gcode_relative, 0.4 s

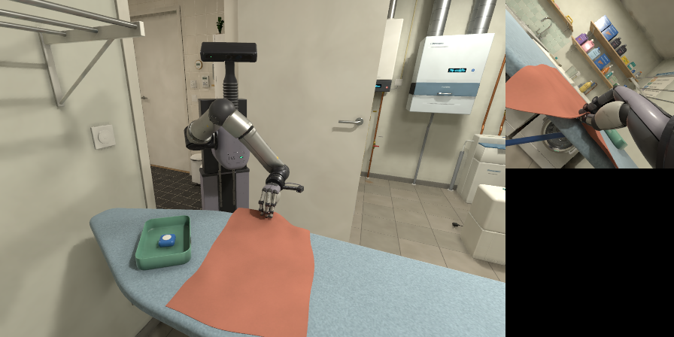R 535 -16 902, 52 -41 -75, 59 -47 66, 0, tips 12 35 104, 19 43 106, 6 40 105, -11 38 102. Camera 1124 -288 1279, -88 33 -33, 34 94 1

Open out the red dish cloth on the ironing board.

G91 G1 X11.6 Y-0.4 Z-0.8 A6.9 B8.6 C-1.7 S0.0
